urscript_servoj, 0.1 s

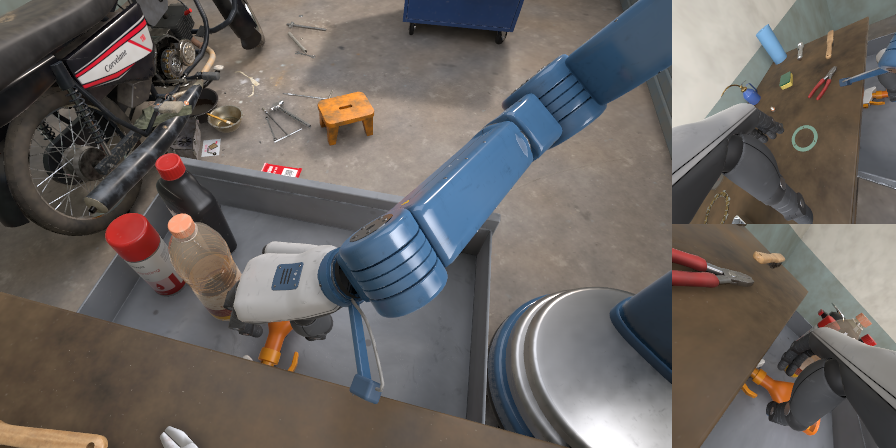R joints 19 23 -20 94 -10 -85 57, 769 -381 82, 2 -11 -99, 76 -64 8, 62, tips 22 25 177, 33 108 178, 9 108 178, -14 57 94, -31 55 85. L joints 60 26 -74 119 29 -99 79, 643 -13 280, 0 0 -100, -100 0 0, 136, tips 21 16 175, 30 -149 177, 6 -149 178, -18 -150 173, -40 -147 146. Torso joints 497. Camera 784 -156 640, -26 -51 -82, -86 50 -4
servoj([0.3349, 0.3970, -0.3488, 1.6344, -0.1725, -1.4764, 0.9881]) # right
rq_move(139) # right
set_thumb([0.022, 0.025, 0.177]) # right
set_index([0.033, 0.108, 0.178]) # right
set_middle([0.009, 0.108, 0.178]) # right
set_ring([-0.014, 0.057, 0.094]) # right
set_little([-0.031, 0.055, 0.085]) # right
servoj([1.0487, 0.4546, -1.2970, 2.0740, 0.5113, -1.7221, 1.3733]) # left
rq_move(0) # left
set_thumb([0.021, 0.016, 0.175]) # left
set_index([0.030, -0.149, 0.177]) # left
set_middle([0.006, -0.149, 0.178]) # left
set_ring([-0.018, -0.150, 0.173]) # left
set_little([-0.040, -0.147, 0.146]) # left
set_torso([0.497])

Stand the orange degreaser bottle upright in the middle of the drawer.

servoj([0.3334, 0.3948, -0.3492, 1.6186, -0.1753, -1.4604, 0.9916]) # right
rq_move(148) # right
set_thumb([0.022, 0.029, 0.177]) # right
set_index([0.033, 0.105, 0.178]) # right
set_middle([0.009, 0.105, 0.178]) # right
set_ring([-0.014, 0.057, 0.093]) # right
set_little([-0.030, 0.055, 0.084]) # right
